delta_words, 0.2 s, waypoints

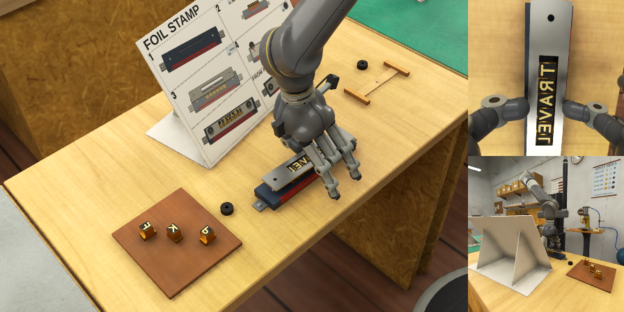R 95 842 790, 14 99 5, 65 -5 -76, 36, tips 0 -31 157, 30 95 176, 0 29 159, -30 95 176. Camera 882, -5 72 69, 100 7 0

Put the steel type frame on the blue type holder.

R right 1 down 13 near 1 tipaway 0 close 15t500508498i500500500m500486495r500500500
